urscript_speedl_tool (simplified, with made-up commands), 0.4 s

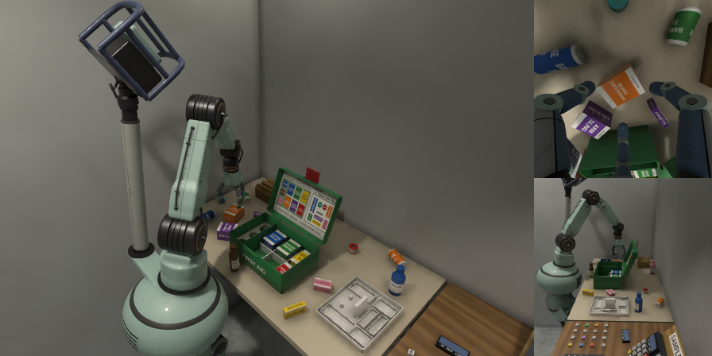R -156 863 1257, 0 100 -1, 100 0 -3, 85, tips 0 -52 147, 43 25 147, -43 25 147. Base. Camera 962, -1 51 86, 100 1 0

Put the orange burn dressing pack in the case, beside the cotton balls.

speedl(in_tool([0.000, 0.000, 0.000, 0.00, 0.00, 0.01]), a=5)
rq_move(101)
set_thumb([0.000, -0.003, 0.000])
set_index([0.012, 0.006, 0.001])
set_middle([-0.015, 0.009, 0.001])
set_base([0.000, 0.000, 0.000])
